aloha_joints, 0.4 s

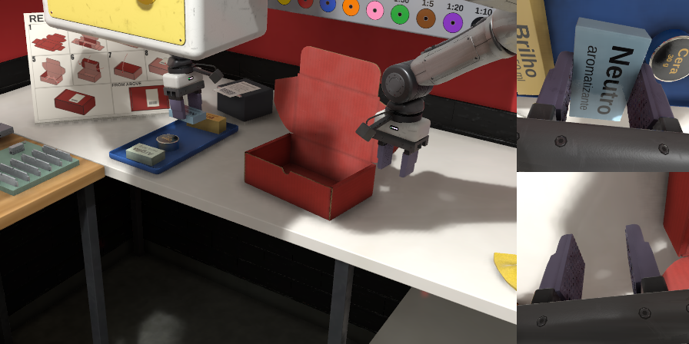R joints 76 51 -124 112 61 -53 83, 383 -270 135, 0 1 -100, 16 99 1, 40. L joints 52 49 -90 81 76 -54 118, 483 332 77, -1 -14 -99, -100 8 0, 49. Torso joints 573. Camera -758 -671 701, 76 48 -45, 54 -84 3
[0.914, 0.863, -1.571, 1.412, 1.328, -0.951, 2.068, 0.52, 1.326, 0.889, -2.158, 1.951, 1.056, -0.932, 1.440, 0.42, 0.573]

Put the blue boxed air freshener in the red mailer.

[0.963, 0.895, -1.579, 1.648, 1.238, -1.040, 2.272, 0.50, 1.325, 0.889, -2.158, 1.950, 1.056, -0.932, 1.440, 0.42, 0.573]
